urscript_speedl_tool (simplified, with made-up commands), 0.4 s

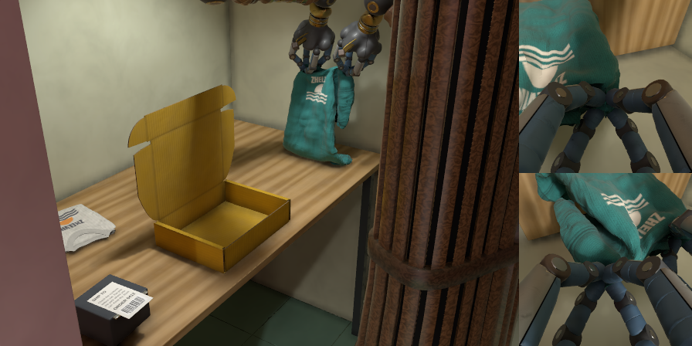R 280 501 1801, -18 83 52, -5 -54 84, 4, tips 0 -13 175, 8 -2 172, 0 11 174, -12 1 175. L 154 516 1889, -13 90 41, -99 -7 -15, 8, tips 0 14 175, 13 1 175, 0 -14 175, -14 1 175. Base. Camera 829, 0 43 90, 100 1 0

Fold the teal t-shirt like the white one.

right: speedl(in_tool([0.037, -0.094, 0.043, 0.02, -0.07, -0.02]), a=5)
right: rq_move(255)
right: set_thumb([0.000, 0.000, 0.000])
right: set_index([0.000, 0.000, 0.000])
right: set_middle([0.000, 0.000, 0.000])
right: set_ring([0.000, 0.000, 0.000])
left: speedl(in_tool([0.083, 0.041, 0.051, 0.04, 0.02, -0.02]), a=5)
left: rq_move(255)
left: set_thumb([0.000, 0.000, 0.000])
left: set_index([0.000, 0.000, 0.000])
left: set_middle([0.000, 0.000, 0.000])
left: set_ring([0.000, 0.000, 0.000])
set_base([0.000, 0.000, 0.000])
